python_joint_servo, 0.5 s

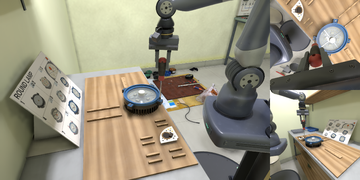R joints -1 6 99 0 75 93, 386 8 245, 1 0 -100, 100 -3 1, 31. Torso joints 501. Camera 384 696 545, 15 -84 -52, -99 -16 -2
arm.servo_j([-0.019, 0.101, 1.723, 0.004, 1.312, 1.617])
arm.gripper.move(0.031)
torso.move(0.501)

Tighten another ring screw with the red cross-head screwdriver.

arm.servo_j([-0.024, 0.098, 1.731, 0.004, 1.312, 2.762])
arm.gripper.move(0.022)
